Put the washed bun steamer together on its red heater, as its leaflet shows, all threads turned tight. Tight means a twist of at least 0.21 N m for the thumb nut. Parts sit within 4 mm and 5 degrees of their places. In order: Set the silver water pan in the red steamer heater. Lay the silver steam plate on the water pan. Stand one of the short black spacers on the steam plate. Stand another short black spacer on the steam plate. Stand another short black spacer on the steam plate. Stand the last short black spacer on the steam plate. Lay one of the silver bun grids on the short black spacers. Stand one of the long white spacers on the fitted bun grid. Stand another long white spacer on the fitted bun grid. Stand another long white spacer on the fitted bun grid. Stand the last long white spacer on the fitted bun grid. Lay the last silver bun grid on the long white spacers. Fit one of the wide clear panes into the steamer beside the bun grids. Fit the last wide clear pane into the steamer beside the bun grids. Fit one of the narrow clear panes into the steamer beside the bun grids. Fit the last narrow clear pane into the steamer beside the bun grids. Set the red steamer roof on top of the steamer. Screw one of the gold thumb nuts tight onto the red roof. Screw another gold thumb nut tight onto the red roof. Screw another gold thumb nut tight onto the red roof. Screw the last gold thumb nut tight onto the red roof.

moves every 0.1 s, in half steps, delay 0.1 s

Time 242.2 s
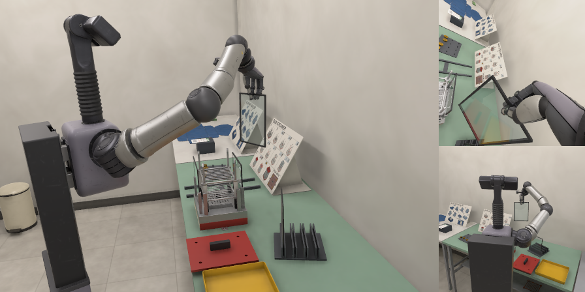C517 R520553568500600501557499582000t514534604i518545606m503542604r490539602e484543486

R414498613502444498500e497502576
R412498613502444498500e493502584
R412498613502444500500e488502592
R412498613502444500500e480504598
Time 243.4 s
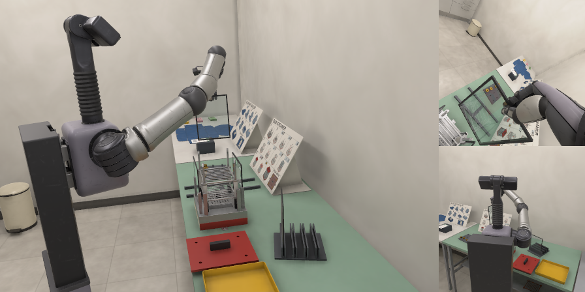C517 R484565617499600503473497596000t513534604i518545606m502543604r491540602e474550527

R494630504502486500500e542574479
R496616500
R496596498500494500500
R496568498
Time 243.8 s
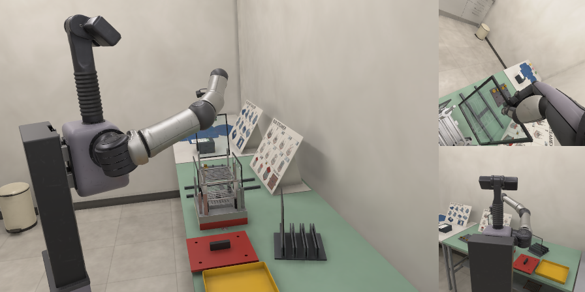C517 R483585617499600504467496594000t513534604i518545606m502543604r491540602e480560524

R496540498
hold
hold
hold
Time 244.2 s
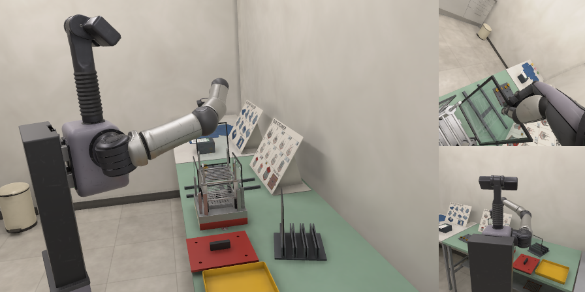C517 R483590617499600504466496594000t513534604i518545606m502543604r491540602e481563523

hold
hold
Rt501537475m502491495r500495497
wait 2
Rt501538474m498494497
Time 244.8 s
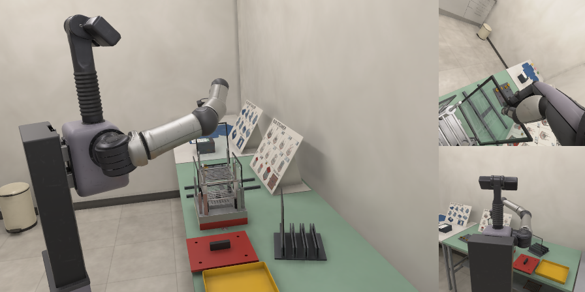C517 R483590617499600504467496594000t513534604i518544606m507543604r490540602e481563523

hold
hold
R496500500502496502500m499492495
R496506500504492504500
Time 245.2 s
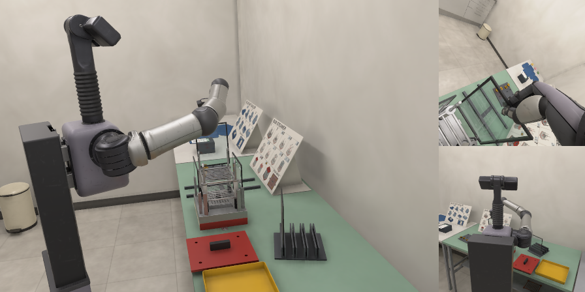C517 R483590617499600504466496594000t512534604i518545606m504543605r489541602e481563523

R498518500504492506500
R498530500m502491495
R498536500502498502500
R496538500
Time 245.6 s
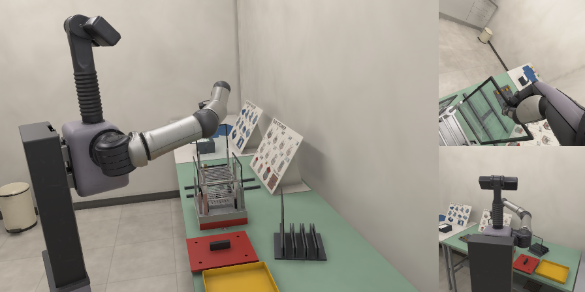C517 R483593617496600506463493593000t512534604i518544606m503543604r489541602e481566523

R498526500
Rm500492496
hold
hold
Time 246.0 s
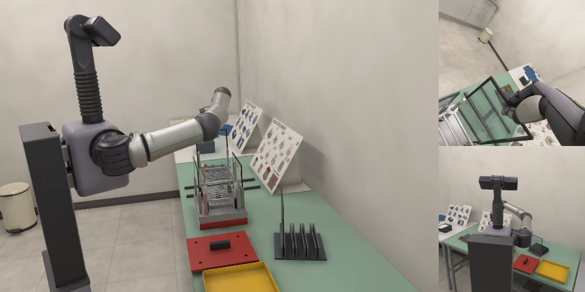C517 R483598617496600506463493593000t512534604i518545606m503543604r489541602e482568523

Rt503537475m501491495r502493496
hold
hold
R496498498500506500500m503490494r501494497
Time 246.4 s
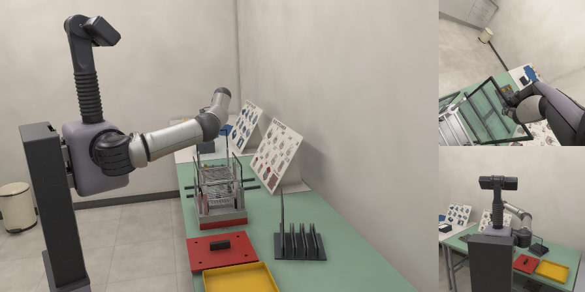C517 R483598617496600506463493593000t512534604i518544606m501543604r490541602e482568522

R496498498500510500500
Re504506492
hold
hold
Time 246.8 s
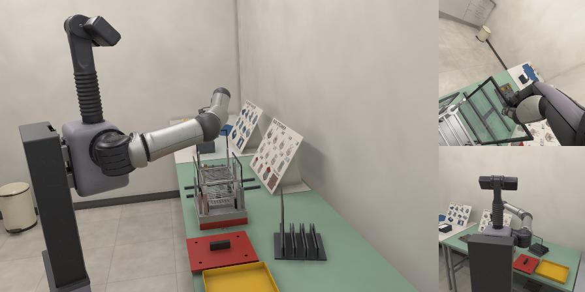C517 R483598617496600506467493594000t512534604i518544606m502542604r490541602e483568522

hold
hold
hold
R498498500500498502500
R498506500
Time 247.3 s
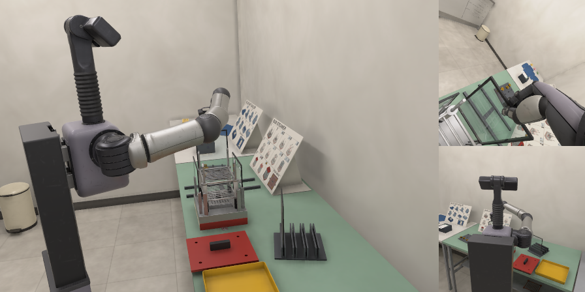C517 R483598617496600506467493594000t512534604i518544606m502542604r490541602e483568522

R498512500
R496518500
R496518500
hold
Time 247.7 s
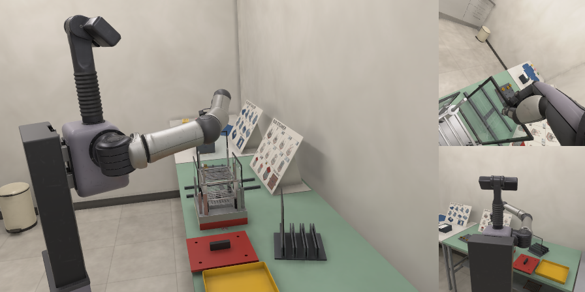C517 R483600617495600506466493594000t512534604i518544606m502542604r490541602e483569522

hold
hold
hold
hold
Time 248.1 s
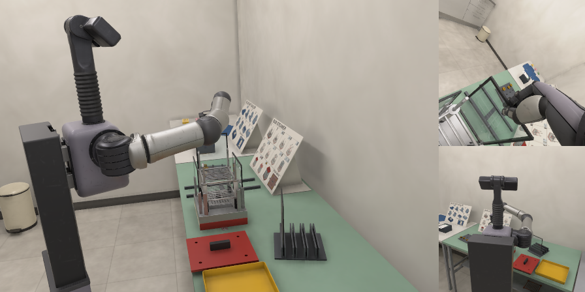C517 R483601617495600506466493594000t512534604i518544606m502542604r490541602e483570522

R498508498
R498520496
R498536496
R500548496
R498562496
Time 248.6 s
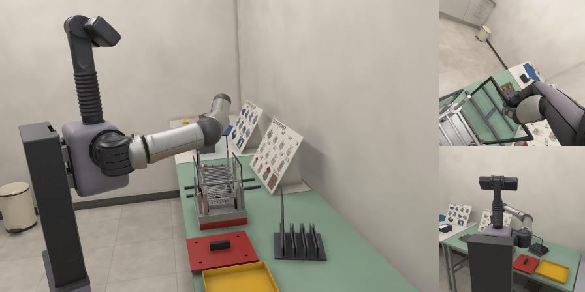C517 R483605617495600506466493594000t512534604i518544606m502542604r490541602e483572521

R498570498
R498568498
R496558500e500534500
R496546500
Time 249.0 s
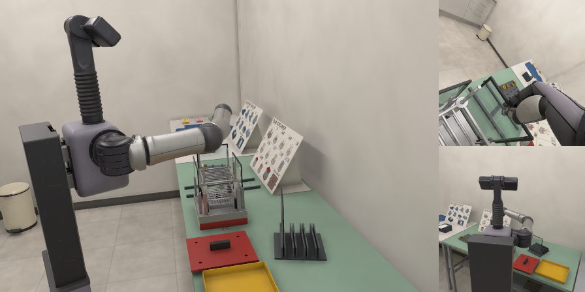C517 R483616617495600506466493594000t512534604i518544606m502542604r490541602e484577520

R496536500
R498522500t502537475i497470481
hold
hold
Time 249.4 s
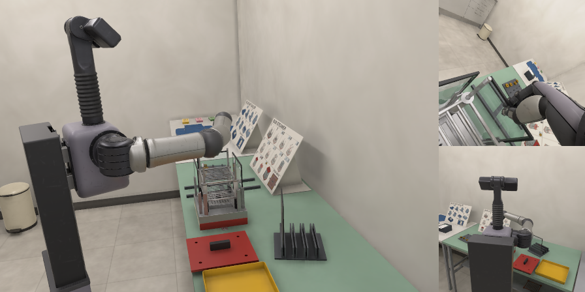C517 R483622617495600506466493594000t512533604i518544606m502542604r490540602e484580520

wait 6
Rt499521490i499484493m502495497r500497499
Rt500499500i500499500m500499500r500499500
Rt500499500i500502500m500501500r500502500
R498494500t500498500i501503500m499503500r500503500
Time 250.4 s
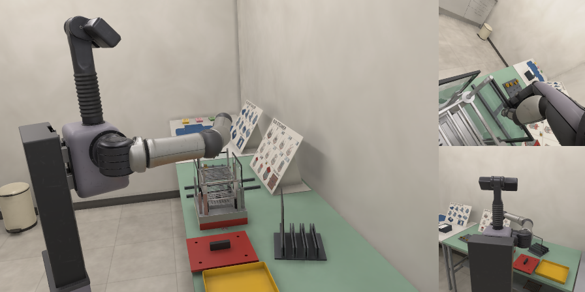C517 R483622617495600506466492594000t512531604i517545606m502543604r490541602e484580520

R498472500t500498500i500504500m499504500r500505500
R500444494500504500500t500494499i500507498m499508500r500510500
R518416470500518500500t500493499i501512498m500508500r499510501
R537404437500536500500t501496500i501510498m501506501r500507500e531442425
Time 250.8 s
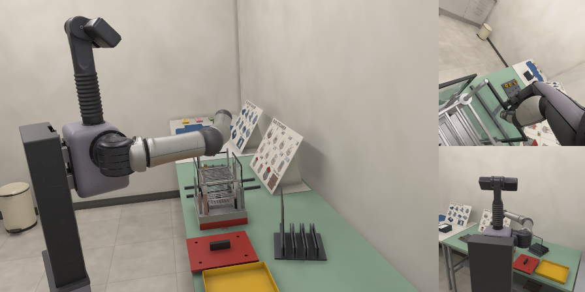C517 R484615616495600506469493595011t512526604i517549605m501550604r490549602e485576519

R556408407498556498500i501505500r500505500e534436389
R570422387498568498500t500501501i500500501m502501501e530436373
R578450373498576500500e522444366
R582478367496578502500t500501500i500498500e512458366
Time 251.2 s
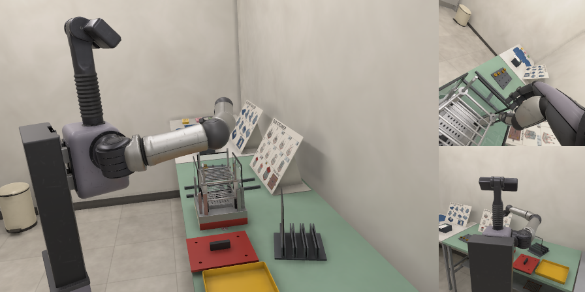C517 R495603600498600506502494600017t512524605i518555605m503553605r489554602e490566500

R582506365496580502500i500499500e504476372
R584524367496580502500e496488382
R584534367496580502500e490496390
R584538367496580502500e486504400
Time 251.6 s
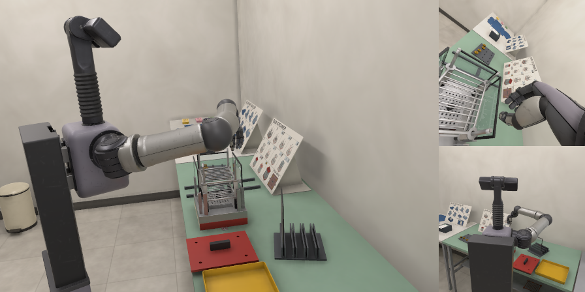C517 R508605578500600505544496590016t513525604i518554605m503553605r489554602e490563480

R584538367496580502500e485510412
R584540367496580502500e483514420
R584540367496580502500e481514428
R584540369496580502500e481516436
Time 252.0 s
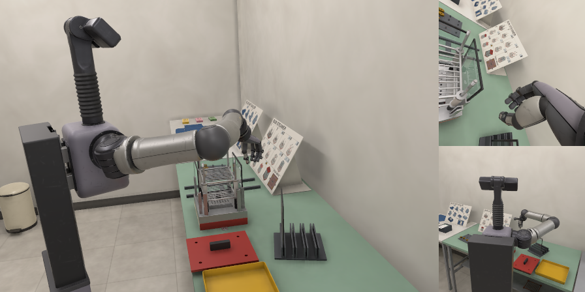C517 R521611559500600504574498567016t513525604i518554605m503553605r489554602e488564470

R586538367496580500500e483518448
R584540369496580500500e485518458
R576544381496572500500e487518466
R562550401496560500500
